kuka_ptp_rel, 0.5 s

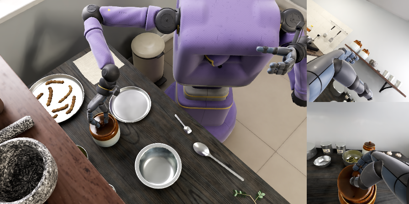R joints 60 97 -55 122 -136 58 -59, 515 -510 153, 52 23 -82, 41 -91 0, 19, tips 17 21 106, 26 55 107, 7 55 107. L joints 72 13 -19 134 -140 68 -75, 459 41 502, 9 -99 9, -95 -11 -28, 83, tips 17 11 104, 26 -92 107, 7 -92 107. Torso joints 219. Camera 1010 -272 1155, -51 -3 -86, -4 100 -1

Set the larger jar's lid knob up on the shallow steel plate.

R: GRIP(1.8)
R: SET_thumb({thumb_x 0.3, thumb_y 10.2, thumb_z -2.5})
R: SET_index({index_x 0.0, index_y -2.1, index_z -2.3})
R: SET_middle({middle_x 0.0, middle_y -6.1, middle_z -1.3})
